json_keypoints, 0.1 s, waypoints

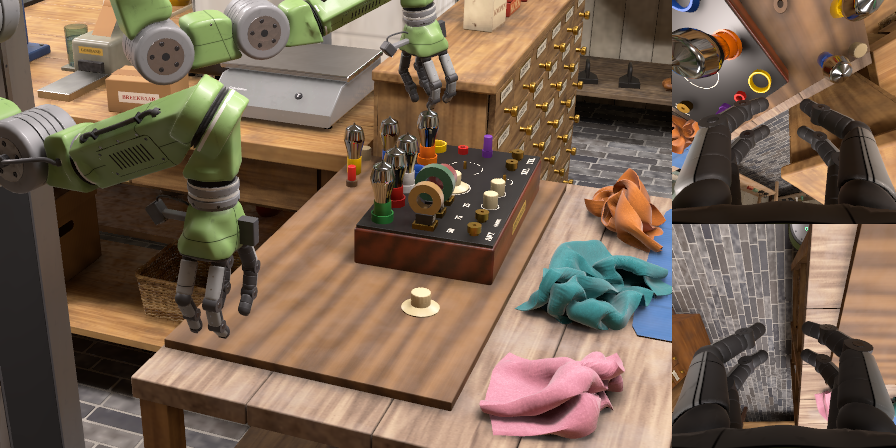R 472 -269 169, 0 0 -100, 0 100 0, 40, tips 18 -28 146, 18 28 146, -18 28 146, -18 -28 146. L 475 589 178, 11 14 -98, -80 60 -1, 34, tips 18 25 146, 18 -25 147, -18 -25 146, -18 25 146. Base. Camera 1019 -1263 821, -33 84 -43, 93 37 0
{"right": {"points": [472.5, -268.4, 288.5, 472.2, -298.4, 168.5, 472.2, -238.7, 168.5], "thumb": [18.4, -27.9, 146.2], "index": [18.4, 27.9, 146.5], "middle": [-18.4, 28.2, 146.3], "ring": [-18.4, -28.2, 146.4]}, "left": {"points": [461.1, 572.2, 295.6, 453.2, 604.7, 177.3, 496.4, 572.6, 177.8], "thumb": [18.1, 24.8, 146.3], "index": [18.4, -25.0, 146.6], "middle": [-18.4, -25.1, 146.2], "ring": [-18.4, 24.8, 146.4]}, "base": [0.0, 0.0, 0.000]}

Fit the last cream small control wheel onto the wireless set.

{"right": {"points": [472.6, -268.2, 289.0, 472.5, -298.3, 169.0, 472.5, -238.2, 169.0], "thumb": [18.4, -28.1, 146.3], "index": [18.4, 28.2, 146.5], "middle": [-18.4, 28.5, 146.5], "ring": [-18.4, -28.5, 146.5]}, "left": {"points": [412.9, 588.9, 296.1, 386.7, 607.8, 177.5, 440.5, 607.1, 177.7], "thumb": [18.1, 24.9, 146.2], "index": [18.4, -25.1, 146.6], "middle": [-18.4, -25.2, 146.2], "ring": [-18.4, 24.9, 146.3]}, "base": [0.0, -0.6, 0.000]}
